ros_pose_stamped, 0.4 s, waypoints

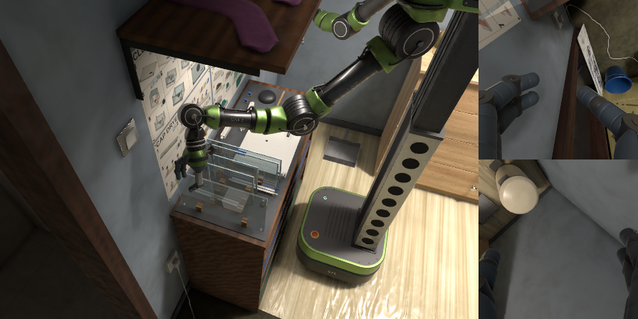R 560 -564 1050, 16 -51 -84, 82 -40 41, 126, tips 0 -75 146, 12 74 147, -12 74 147. L 604 622 1156, 27 21 -94, -84 52 -13, 41, tips 0 30 145, 12 -29 147, -12 -29 147. Base. Camera 185 1222 2105, 23 -60 -76, -93 -36 0
right_pose: {position: {x: 0.5601, y: -0.5642, z: 1.0500}, orientation: {x: 0.836, y: 0.472, z: -0.057, w: 0.275}}
right_gripper: {position: 0.1261}
right_thumb: {thumb_x: 0.0000, thumb_y: -0.0749, thumb_z: 0.1456}
right_index: {index_x: 0.0115, index_y: 0.0737, index_z: 0.1467}
right_middle: {middle_x: -0.0115, middle_y: 0.0737, middle_z: 0.1467}
left_pose: {position: {x: 0.6041, y: 0.6220, z: 1.1556}, orientation: {x: -0.488, y: 0.855, z: 0.023, w: 0.171}}
left_gripper: {position: 0.0414}
left_thumb: {thumb_x: 0.0000, thumb_y: 0.0298, thumb_z: 0.1454}
left_index: {index_x: 0.0115, index_y: -0.0287, index_z: 0.1465}
left_middle: {middle_x: -0.0115, middle_y: -0.0287, middle_z: 0.1465}
base: {forward: 0.0000, left: 0.0000, turn_left: 0.000}

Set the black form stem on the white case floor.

right_pose: {position: {x: 0.5603, y: -0.5650, z: 0.9429}, orientation: {x: 0.836, y: 0.472, z: -0.057, w: 0.276}}
left_pose: {position: {x: 0.6039, y: 0.6215, z: 1.0488}, orientation: {x: -0.488, y: 0.855, z: 0.023, w: 0.172}}
left_gripper: {position: 0.0418}
left_thumb: {thumb_x: 0.0000, thumb_y: 0.0296, thumb_z: 0.1452}
left_index: {index_x: 0.0115, index_y: -0.0291, index_z: 0.1466}
left_middle: {middle_x: -0.0115, middle_y: -0.0291, middle_z: 0.1466}
base: {forward: 0.0002, left: -0.0001, turn_left: 0.000}
